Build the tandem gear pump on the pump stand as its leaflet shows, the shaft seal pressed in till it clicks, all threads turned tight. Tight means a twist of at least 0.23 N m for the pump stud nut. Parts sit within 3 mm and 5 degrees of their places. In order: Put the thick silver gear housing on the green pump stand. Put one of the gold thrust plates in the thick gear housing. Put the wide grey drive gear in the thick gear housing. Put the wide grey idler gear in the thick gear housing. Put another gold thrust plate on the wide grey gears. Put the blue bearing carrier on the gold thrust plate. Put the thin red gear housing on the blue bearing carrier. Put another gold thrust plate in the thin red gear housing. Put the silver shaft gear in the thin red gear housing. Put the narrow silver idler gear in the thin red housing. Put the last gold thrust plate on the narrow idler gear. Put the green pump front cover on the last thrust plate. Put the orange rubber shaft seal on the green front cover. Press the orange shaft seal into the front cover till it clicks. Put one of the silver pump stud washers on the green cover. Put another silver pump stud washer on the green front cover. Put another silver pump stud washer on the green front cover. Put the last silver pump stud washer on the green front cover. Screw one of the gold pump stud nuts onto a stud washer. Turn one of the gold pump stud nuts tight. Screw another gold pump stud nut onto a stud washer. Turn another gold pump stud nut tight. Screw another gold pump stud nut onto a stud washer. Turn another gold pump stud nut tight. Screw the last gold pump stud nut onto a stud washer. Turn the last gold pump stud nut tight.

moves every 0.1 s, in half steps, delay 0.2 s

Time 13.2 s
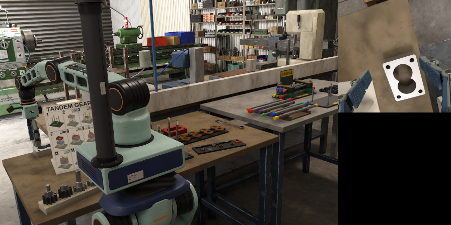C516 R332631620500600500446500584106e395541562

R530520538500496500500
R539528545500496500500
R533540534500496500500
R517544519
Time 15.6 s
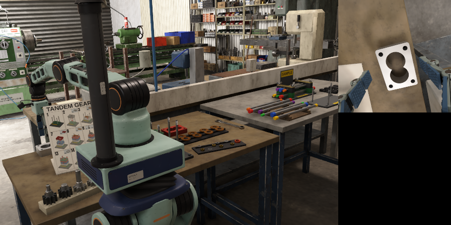C516 R340630630499600500443500582106e400542567

R504544503483500525500
R502546502481502527500
R500542502484502524500
R498536500487500518500
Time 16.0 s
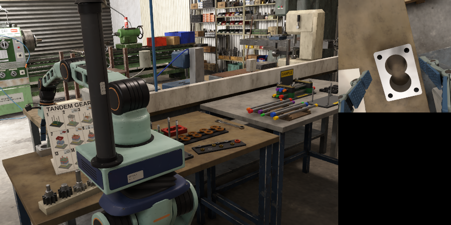C516 R341637631485598489443500582106e405542572

R498524498491500515500
R500512500
hold
hold
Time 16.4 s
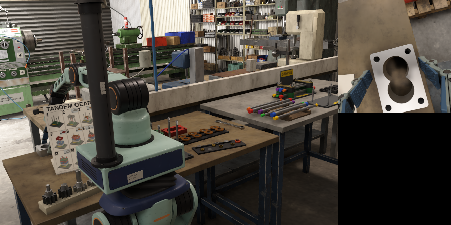C516 R341644630472594481443500582103e411548578

R500502500
hold
R500500500503500494500
R500500500508500487500
R500500500513500482500
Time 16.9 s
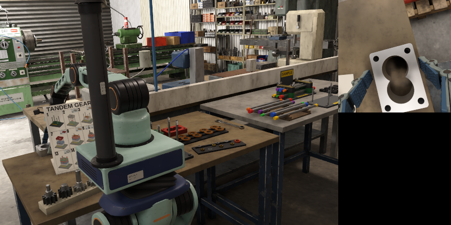C516 R341644631472594482443500582103e411549578

R500500500516500478500
R502500500517500475500
R502500500516500476500
R502500500514500480500
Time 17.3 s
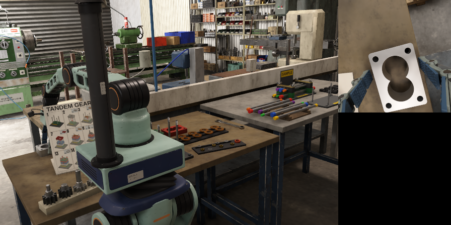C516 R341644631486599491443499582103e406548574

R502500502511500484500
R500500500
hold
R500500500
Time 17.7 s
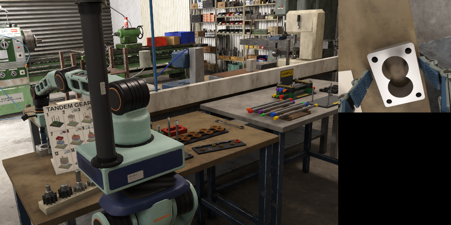C516 R342644631500600500443500582103e400551569

hold
hold
R500500500500500500472
hold
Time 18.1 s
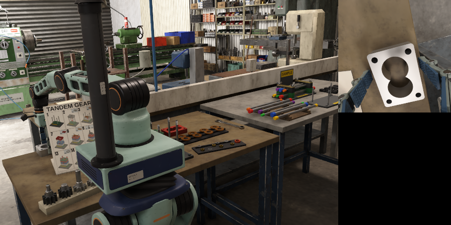C516 R341644631500600500443500582103e400552569

hold
hold
hold
hold
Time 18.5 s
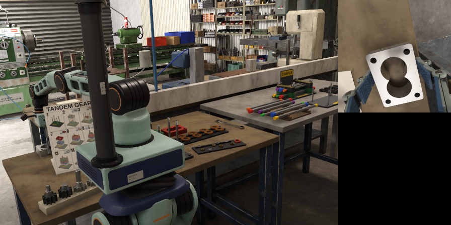C516 R341644631500600501443499582085e400552569

hold
hold
R502500498
R502488498
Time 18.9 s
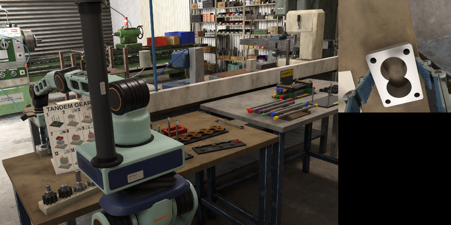C516 R341644631500600501443499582085e400551569

R502470498
R500436498
R501406492
R504382487
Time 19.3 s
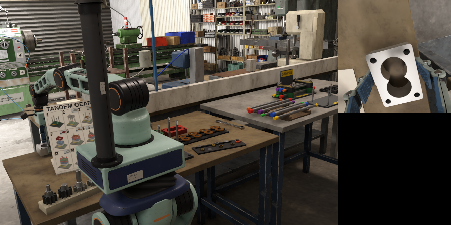C516 R342641631500600500443500582085e400549568

R507374483
R511372484
R511372484
R513376482
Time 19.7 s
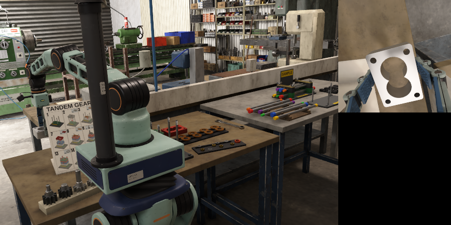C516 R343616628499600500443499582085e401530565

R513374482
R516374480
R522380481
R540386479
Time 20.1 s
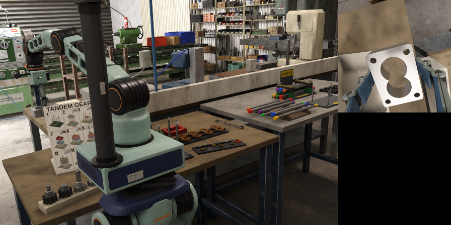C516 R346590624499600500443499582085e405515560

R565402475
R594438476
R614468477
R620492478
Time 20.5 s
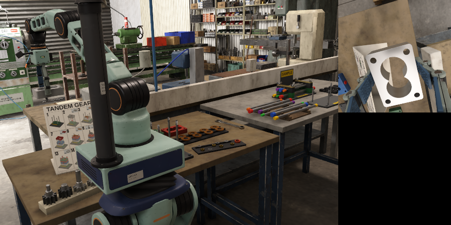C516 R356568619499600500443499582085e412500554

R621500481
R620504478
R620502478
R619504480
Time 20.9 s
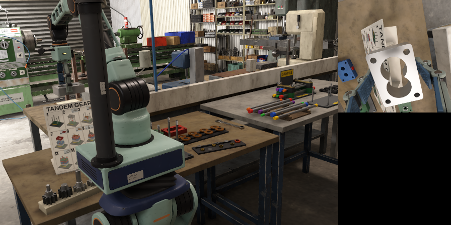C516 R383568615499600501443499582085e429482543

R619506480
R622508479
R620510478
R619514480
